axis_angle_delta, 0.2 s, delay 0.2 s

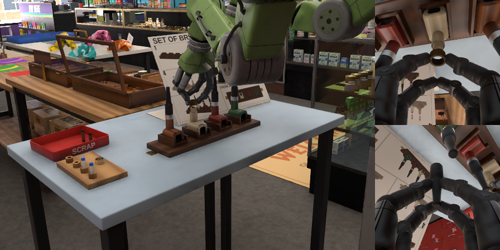R 542 -143 184, 25 24 -94, -70 71 0, 7, tips 18 -12 146, 18 11 146, -18 5 145, -18 -6 146. L 505 -2 122, 35 -8 -93, 21 98 0, 16, tips 18 16 146, 18 -16 146, -18 -6 143, -18 6 143. Base. Camera -317 713 401, 72 -61 -32, -66 -75 -3

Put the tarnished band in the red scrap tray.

right position: 0.0 0.0 0.0; gripper: 0.0; thumb: 0.0 1.5 -0.7; index: -0.2 -2.3 -1.2; middle: 0.0 -2.1 -1.2; ring: 0.0 2.2 -1.2
left position: 0.0 0.0 1.1; rotation: 0.63 0.45 0.63 0.1; gripper: 0.1; thumb: 0.0 -1.1 -0.4; index: 0.0 1.6 -0.6; middle: 0.0 0.6 -0.3; ring: 0.0 -0.6 -0.3
base: 0.0 0.0 0.0
